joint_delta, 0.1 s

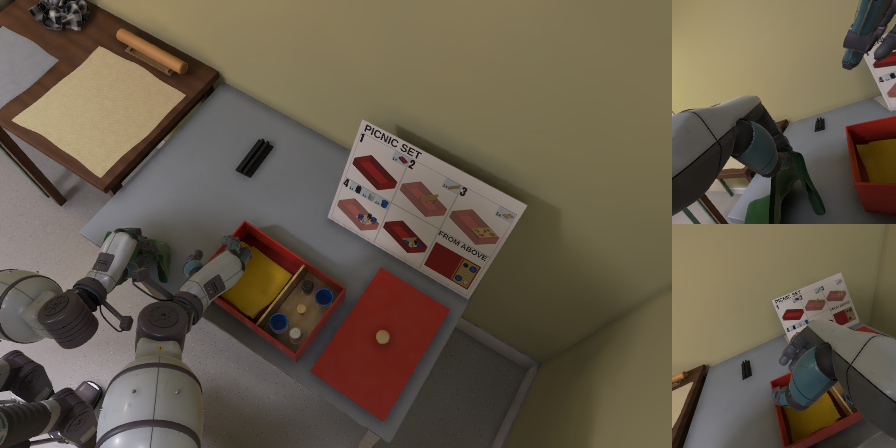R joints 51 94 -74 133 -1 -30 148, 526 -364 259, 43 61 -67, 82 -57 1, 42, tips 21 27 153, 30 90 155, 6 89 155. L joints 26 -2 -71 109 -57 -103 76, 473 -196 161, 53 8 -84, -77 -37 -52, 0, tips 20 -44 153, 28 -60 154, 6 -57 153. Torso joints 553. Base. Camera 281 -810 1287, 38 23 -90, 54 -84 1

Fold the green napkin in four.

R499498499499501500498501t500500500 L532500560545590490483501t505470488i500519491m501507496 B500500500
